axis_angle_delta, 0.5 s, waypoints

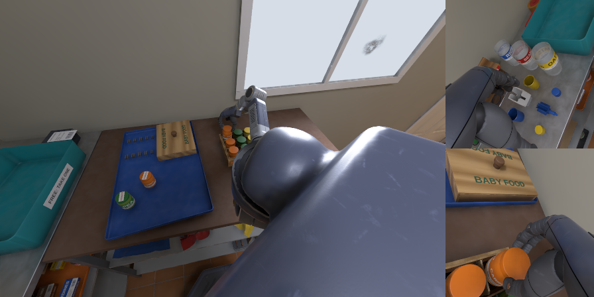R 420 -616 119, 1 2 -100, 100 7 1, 41, tips 15 18 124, 24 74 126, 6 75 125, -10 43 56, -22 42 50. L 429 354 347, 0 0 -100, -99 -15 0, 96, tips 15 12 123, 21 -106 124, 4 -106 125, -13 -107 122, -28 -104 102. Base. Head -56 47. Camera 77 -67 663, 38 -56 -73, -83 -56 0

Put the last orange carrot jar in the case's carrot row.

right position: 0.0 0.0 -3.6; rotation: -0.97 -0.25 0.04 0.2; gripper: 2.6; thumb: 0.1 1.6 -0.3; index: -0.1 -0.9 -0.1; middle: 0.0 -0.9 -0.2; ring: 0.0 -0.1 0.0; little: 0.1 -0.1 0.0
left position: 0.0 0.0 0.0; rotation: -0.13 0.99 0.07 0.1
base: 0.0 0.0 0.0
